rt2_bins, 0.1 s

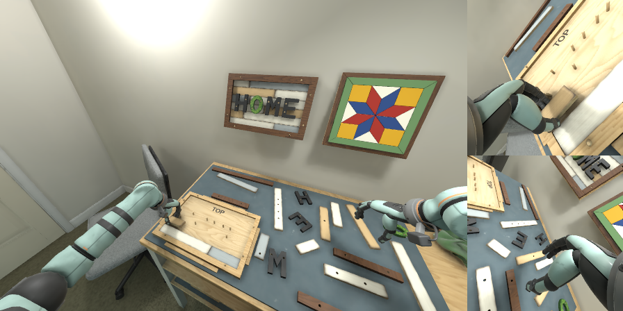R 398 -378 218, 0 0 -100, 99 17 -1, 58, tips 13 4 105, 18 75 106, 3 75 105. L 557 255 33, -20 10 -97, -87 44 22, 30, tips 14 -16 104, 17 -58 106, 4 -57 106. Base. Head 0 27. Camera 136 -1 621, 84 0 -54, 0 -100 0

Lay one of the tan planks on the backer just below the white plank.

0 128 128 128 128 128 128 71 128 128 128 128 128 128 128 128 128 128 128 128 128 128 128 209 127 131 130 128 127 128 128 128 128 128 128 128 128 128
